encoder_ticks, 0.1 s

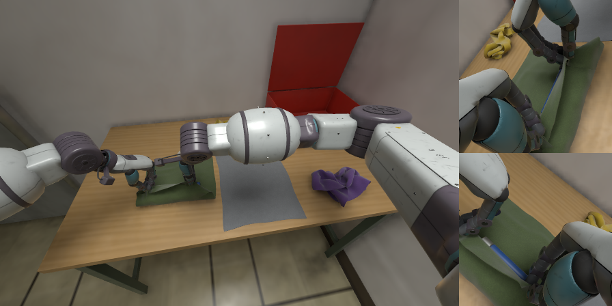R joints 99 33 -90 116 49 -78 79, 623 44 884, -18 4 -98, 97 17 -17, 0, tips 22 53 151, 31 70 154, 7 66 153. L joints 94 62 -84 117 70 -54 12, 630 204 879, -9 9 -99, -70 71 13, 0, tips 19 -55 151, 30 -67 154, 5 -68 154. Torso joints 460. Base. Head -12 45. Camera 206 -17 1421, 69 -15 -71, -21 -98 0
3177,2420,1020,3369,2600,1163,2945,0,22,53,151,31,70,154,7,66,153,3118,2757,1094,3378,2843,1432,2181,0,19,-55,151,30,-67,154,5,-68,154,460,0,0,2048,1910,2560

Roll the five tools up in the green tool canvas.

3178,2412,1023,3337,2630,1165,2924,0,25,74,142,29,53,147,6,62,150,3130,2742,1080,3358,2837,1420,2198,0,24,-77,141,29,-50,146,6,-61,150,460,0,0,2048,1910,2560
